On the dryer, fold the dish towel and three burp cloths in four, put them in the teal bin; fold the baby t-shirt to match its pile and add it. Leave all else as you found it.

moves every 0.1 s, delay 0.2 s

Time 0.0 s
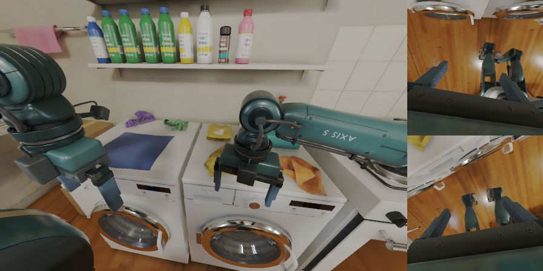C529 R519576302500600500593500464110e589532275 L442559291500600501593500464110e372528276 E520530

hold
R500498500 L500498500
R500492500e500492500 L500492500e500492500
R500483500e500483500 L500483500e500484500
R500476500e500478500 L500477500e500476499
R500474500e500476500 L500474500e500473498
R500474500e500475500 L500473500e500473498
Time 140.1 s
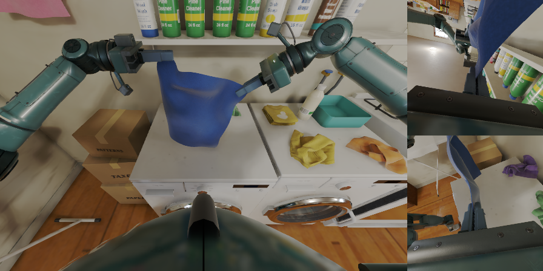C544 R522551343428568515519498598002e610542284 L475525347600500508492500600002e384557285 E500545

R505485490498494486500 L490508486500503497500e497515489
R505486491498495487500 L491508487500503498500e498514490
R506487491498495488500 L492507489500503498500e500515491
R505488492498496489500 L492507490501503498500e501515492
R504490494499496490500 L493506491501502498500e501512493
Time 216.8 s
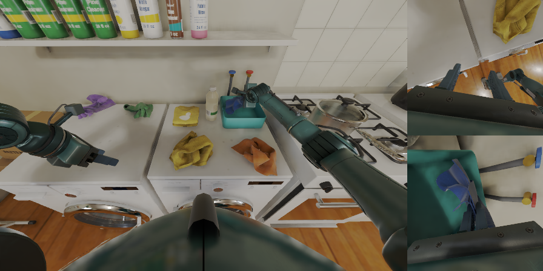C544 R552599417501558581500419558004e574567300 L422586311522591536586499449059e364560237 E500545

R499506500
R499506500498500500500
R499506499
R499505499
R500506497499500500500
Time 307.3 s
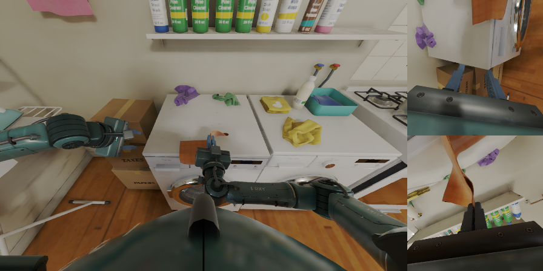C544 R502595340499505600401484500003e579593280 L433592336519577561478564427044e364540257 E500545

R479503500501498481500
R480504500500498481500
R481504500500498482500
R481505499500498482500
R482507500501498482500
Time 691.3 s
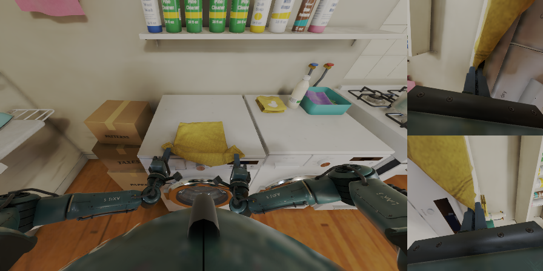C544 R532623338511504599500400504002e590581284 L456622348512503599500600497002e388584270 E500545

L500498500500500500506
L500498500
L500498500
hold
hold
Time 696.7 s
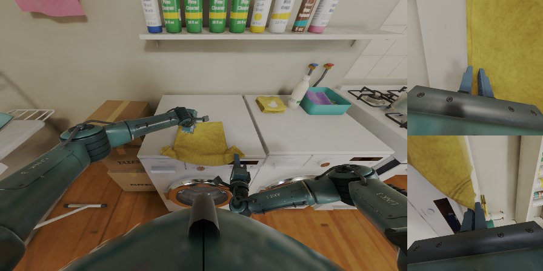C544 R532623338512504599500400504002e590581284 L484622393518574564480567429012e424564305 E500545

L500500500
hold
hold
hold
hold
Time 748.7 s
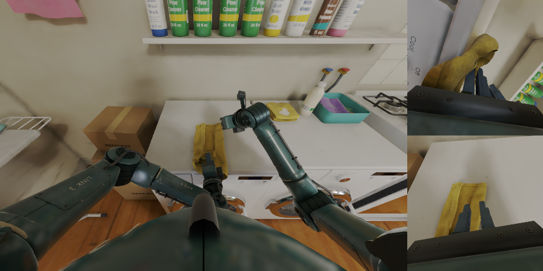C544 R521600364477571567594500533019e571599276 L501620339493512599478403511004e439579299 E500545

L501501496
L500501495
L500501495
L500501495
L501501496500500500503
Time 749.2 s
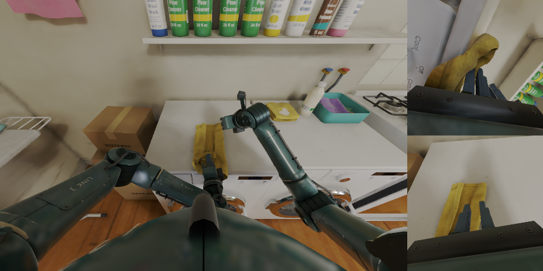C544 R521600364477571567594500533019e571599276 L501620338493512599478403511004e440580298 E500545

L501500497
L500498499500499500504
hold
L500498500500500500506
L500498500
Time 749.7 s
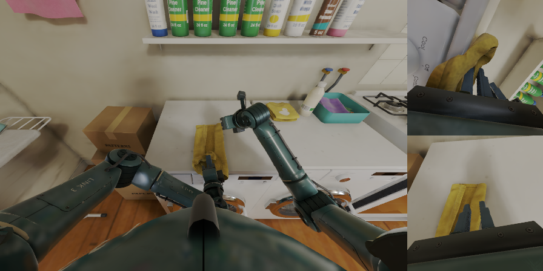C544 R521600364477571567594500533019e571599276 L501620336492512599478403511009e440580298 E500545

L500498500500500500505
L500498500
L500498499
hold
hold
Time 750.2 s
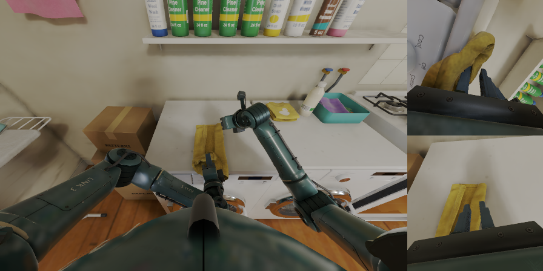C544 R521600364477571567594500533019e571599276 L501619336492512599478403511020e440580298 E500545

hold
L500500497
L500499493499500500500
L500498489497501500500
L500497488496501500500
L500495487496500500500
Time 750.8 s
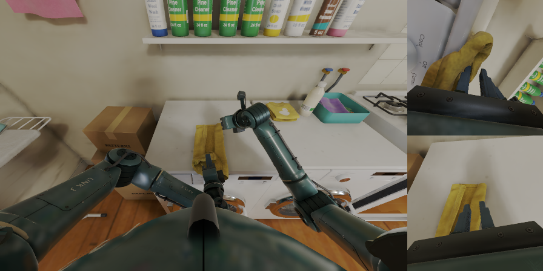C544 R521600364477571567594500533019e571599276 L501619334492513599478403511020e440580298 E500545

L500494486496500500500
L500492485495500500500
L499490487495499499500
L499488492495499496500
L499487496496498494500
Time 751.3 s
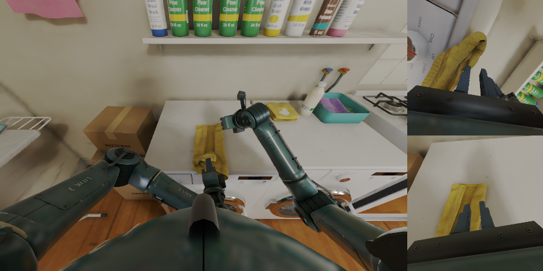C544 R521600364477571567594500533019e571599276 L501616327493521598478404519020e439580299 E500545

L499487499497498493500
L498488499498498493500
L498490500498498494500
L499493500498499496500
L500496500
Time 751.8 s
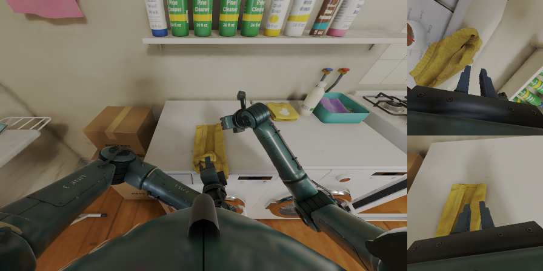C544 R521600364477571567594500533019e571599276 L501610325493528596469408525020e436579299 E500545

L500499500500500499500
hold
hold
B496499500
B484495500
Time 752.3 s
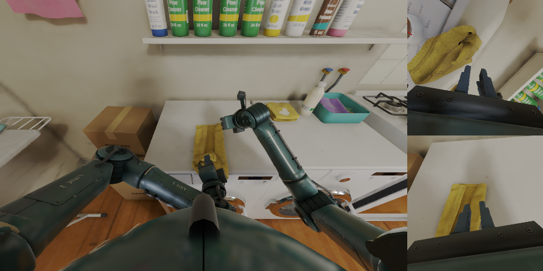C544 R521600364477571567594500533019e571599276 L500607325493530595464410526020e435578299 E500545

B468490500
B457486501
B455485501
B462487501
B477492500
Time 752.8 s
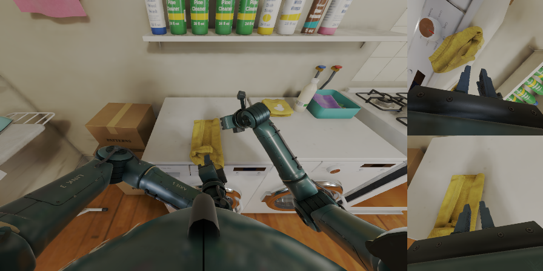C544 R521600364477571567594500533019e571599276 L500607325493530595464410526020e435578300 E500545

hold
L499501502
hold
hold
hold
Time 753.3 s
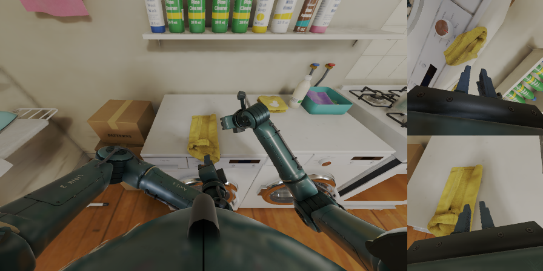C544 R521600364477571567594500533019e572599275 L500608324493530595464410526020e436578299 E500545

hold
hold
R500500498501500499500 L499500500500500498500
R501500497502499497503 L498500500501499495500
R501501496502498496500 L497500501501498493500
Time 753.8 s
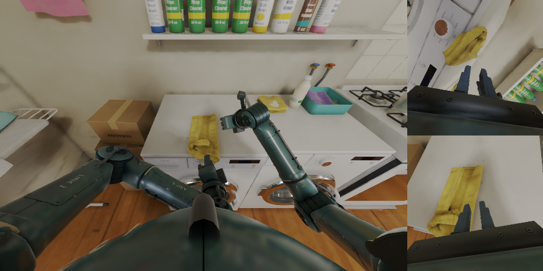C544 R521600364477571567594500533019e571599276 L500607325493530595464410526020e435578299 E500545

R500501496503498496500 L496500501501498492503
R500501495503499496500 L496501501501499491500
R501501494503499496500 L496501501501499490500
R501501494504498495500 L496500501501498490500
R501501494504498494503 L495500501501497489500
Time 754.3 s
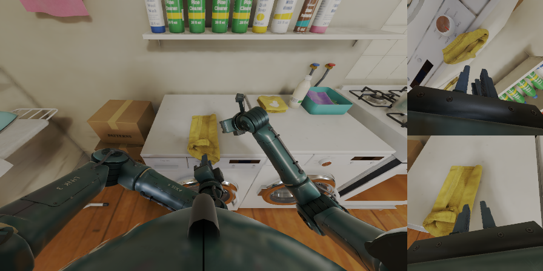C544 R521600362480569570593491535022e573600274 L498608325495530595451416524023e432580298 E500545

R501501493504498494500 L495501501502497488500
R501501492504498494500 L494501502502498488503
R501501492505497493500 L494500502502498487500
R502501492505497493504 L494500502502497486500
R502502492505497493500 L494501501502497486500
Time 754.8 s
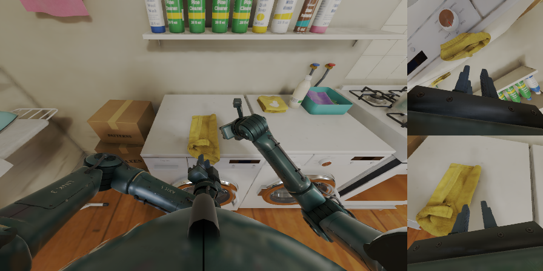C544 R522600358485565574590479537025e576601271 L496608326497528596434428519026e427582296 E500545

R502501492505497492500 L493500501502497485500
R501501491506497492500 L493500502502497484500
R501502491506497492505 L492501502502497484503
R500503490506497492500 L493501502502497484500
R499504490506497492500 L493502502501497483500
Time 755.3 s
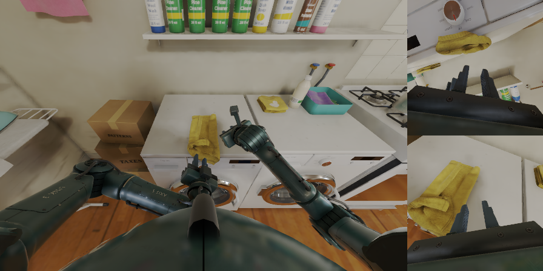C544 R523601354489560580584463540034e580602268 L492608327499525597415449513026e421585293 E500545

R498505489506497492500 L493502502501498482500
R498506490506497491505 L492502502502498482503
R498505490506497491500 L492502502502498482500
R498506489506497491503 L493502502502498482500
R498506489506497491500 L492502502502498482500
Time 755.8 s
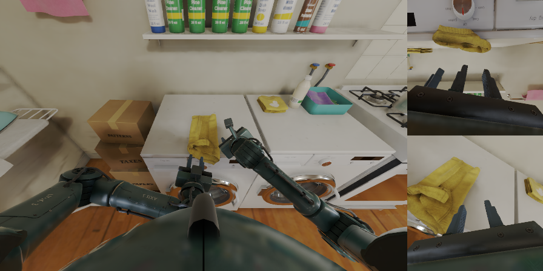C544 R522603348493552585574446539039e583603263 L488609328503522598403478508032e414587288 E500545

R498506489506497491500 L492502503502498481503
R497506489507497492500 L492503503501498481500
R497506489507497491505 L492503502501497481500e490501492
R497507489506497491500 L493503501501498481500
R497508490506497491503 L493502502501498481503
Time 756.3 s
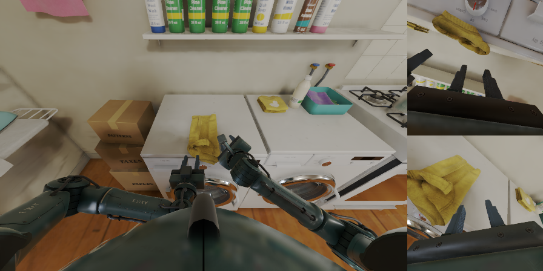C544 R520606342496542591562430536047e586604258 L484610329506518598401512504035e407589283 E500545

R496509491507496491500 L493503502501499481500
R496509492507496490503 L494503502500499481500
R495510492506497490500e503501496 L495504501500499481500
R495510492506497491500e503501497 L494504501500499481504
R496509493507497491500 L494503501500500482500
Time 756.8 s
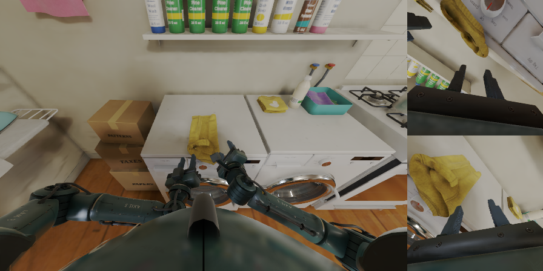C544 R518610337496532595546416530053e587604253 L481612330509514599411545502038e402591278 E500545

R496509493507497491505 L494503501500500482500
R496509492506497491500 L495503501500499482500
R496510492506497492500 L495504501500499482500e495500495
R496510494505497492500 L495503501500499483500
R495509496505497493505 L496503501500500484503
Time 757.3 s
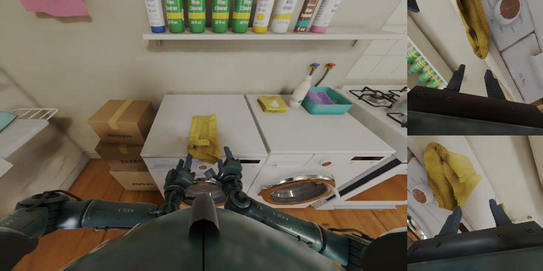C544 R516615333495521598530407522058e588605251 L478614331513510599431572501042e398591273 E500545

R495508497505497494500 L498503501499500484500
R496509498504498494500 L499503500499500484504
R497509499504498494500 L499503500499500485500
R496508499504498495504 L499503500499500486500
R496508499503498495500 L499503500499500486500
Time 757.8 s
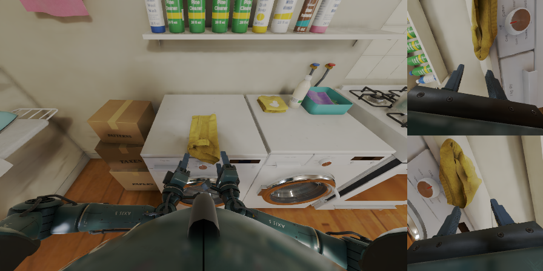C544 R514620331493513599517403515063e588605249 L476615331515507599456590500046e396592270 E500545

R497508500503498495500 L499503500499500487500
R497507500503499496500 L499503500499501488503
R497507500503499496500 L499502500499501488500
R497506499503499496500 L499502500499500489500e499499499
R498505499503498496504 L500502500499500490500
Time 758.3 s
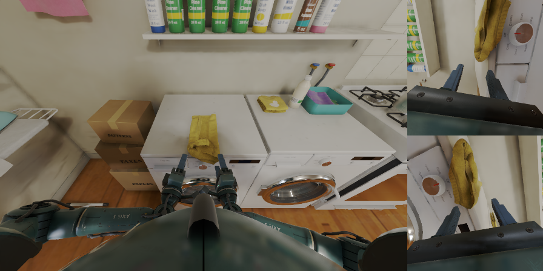C544 R512624331490508599508401509067e586606249 L475617331518506598478598498049e395593267 E500545

R498505499502499497500 L500502500499500491500
R498505500502499497500 L500502500499500492500
R498505500 L499501500500500493500
R499504500501499498500 L499501500500500494500
hold
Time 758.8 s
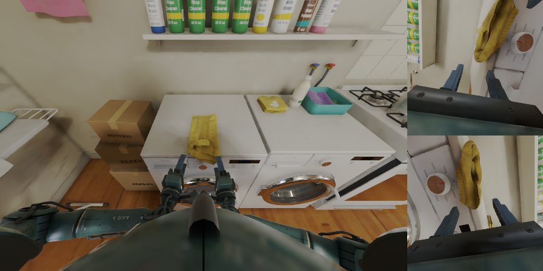C544 R510627331488504599501400504071e585606250 L475618331518504598496600497049e394593266 E500545

L500500500500500499500
R500500500
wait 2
R500500501
R500500503
R500500505
R499500506
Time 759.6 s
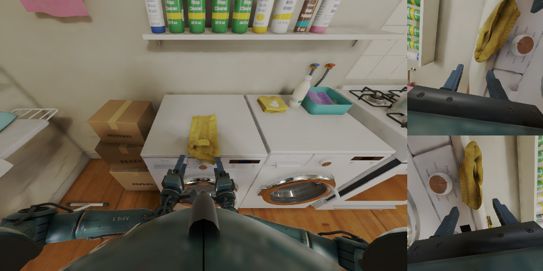C544 R510627331488504599500400504071e585606250 L475618331519503598500600497049e394594265 E500545

R499500506
R499500507
R500500508
R500500509
R499501509
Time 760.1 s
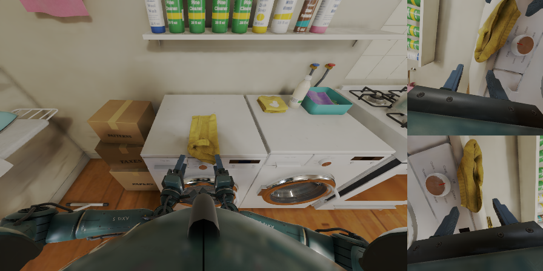C544 R510628334488504599500400504071e584606251 L475618331519503598500600497049e394594265 E500545

R499501508500500500496
R499500508e499498508
R500499508500500500497
R500498508
R500498506500500500494
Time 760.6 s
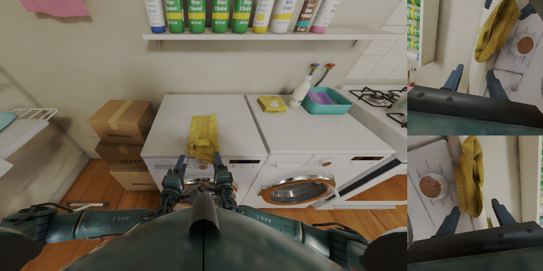C544 R509628339488503599500400504065e583606254 L475618331519503598500600497049e394594265 E500545

R500497505
R500496503500500500493
R500495502
R500495501500500500493
R500495501
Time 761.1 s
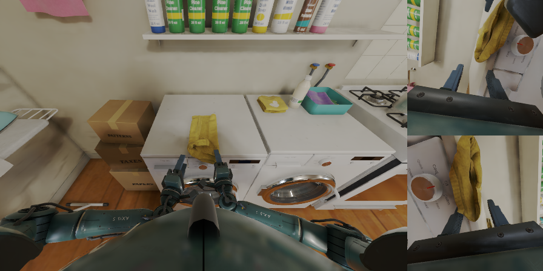C544 R510626341488504599500400504052e583606256 L475618331519503598500600497049e394594265 E500545

R500496500500500500495
R500497500
R500498500
hold
R500499500
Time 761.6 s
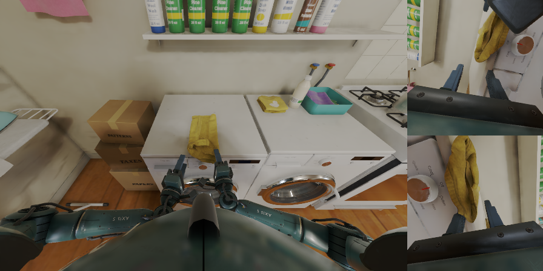C544 R510624342488504599500400504040e583605257 L475618331519503598500600497049e394594265 E500545

hold
hold
R500497500
R500494500500500500496
R500492502
R499493504
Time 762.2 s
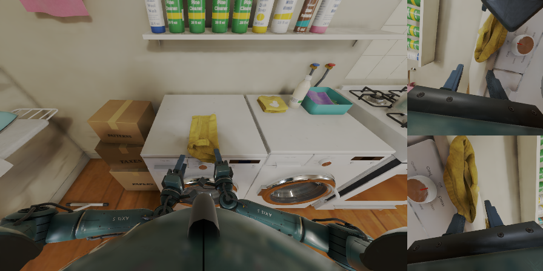C544 R510623342488504599500400504040e583605257 L475618331519503598500600497049e394594265 E500545

R499495506
R499497508
R499497509
R499497509502500500497
R499497509502500500497
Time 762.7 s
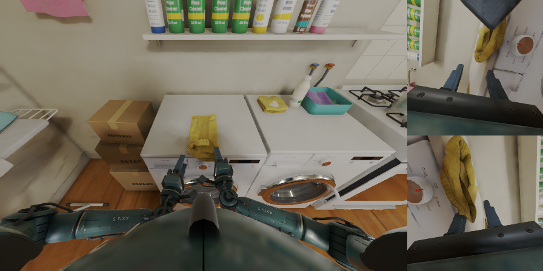C544 R509621343488505599500400505036e584605258 L475618331519503598500600497049e394594266 E500545

hold
hold
hold
R499497509503499500494
R499499509503499500487
R499498509
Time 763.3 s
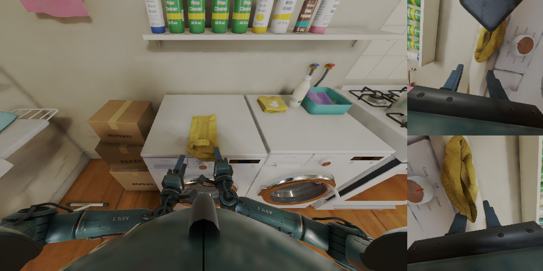C544 R509622343489506599500400506033e583605258 L475618331519503598500600497049e394594266 E500545

R499496509503500501492
R499498509
R499497509504500500493
R499498509503499500493
R499496510
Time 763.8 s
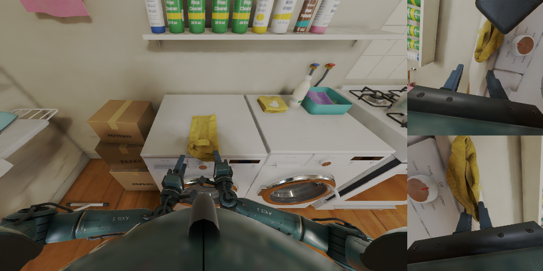C544 R509624342488507599500400507015e583605257 L475618331519503598500600497049e394594266 E500545

hold
R499496510503500500495
hold
hold
R499495508
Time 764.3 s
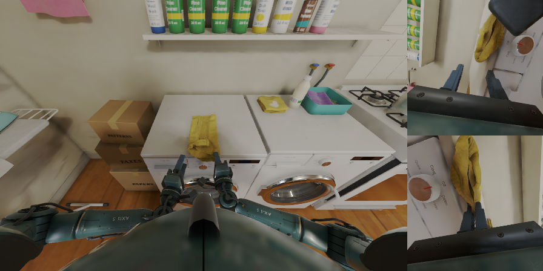C544 R509625342488506599500400506004e583605257 L475618331519503598500600497049e394594266 E500545

R500495506
R500495503
R500495500
R501495496
R502499492
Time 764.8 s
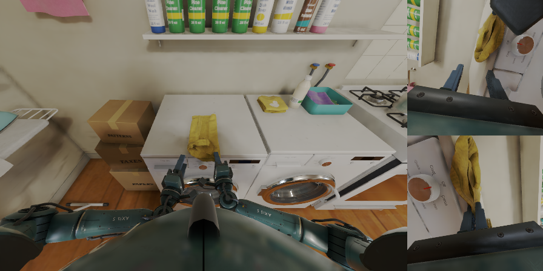C544 R510625342488505599500400505004e583605256 L475618331519503598500600497049e394594265 E500545

R502500489
R502500488
R502500487
R503499487
R503499488
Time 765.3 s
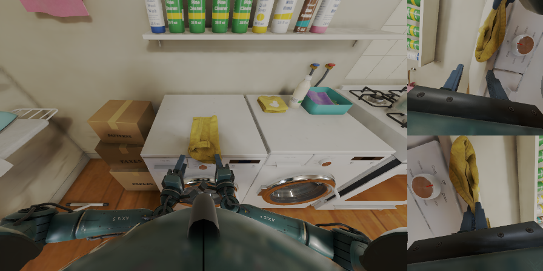C544 R510624337488504599500400504004e585605254 L475618331519503598500600497049e394594265 E500545

R502499489e505499497
R502499491
R502499492
R502500493
R501500494
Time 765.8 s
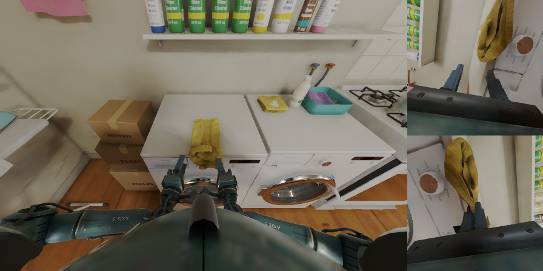C544 R512623332488504599500400504004e587605251 L475618331519503598500600497049e394594265 E500545

hold
hold
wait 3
L501502499500500500504
L502504497500500500509
L504506495
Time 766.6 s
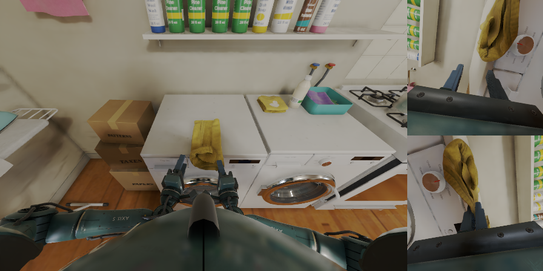C544 R512623330488503599500400503004e588605250 L475618331519503598500600497049e394594265 E500545

L505507495500500500506
L505508494
L506509494500500500505
L508508495
L511507498500500500504
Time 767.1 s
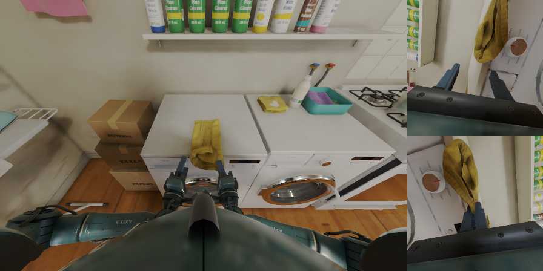C544 R512623330488503599500400503004e588605250 L477621329519503598500600497064e396596264 E500545

L513507500
L514506501
L510504506e510502507
L507502512
L504501516
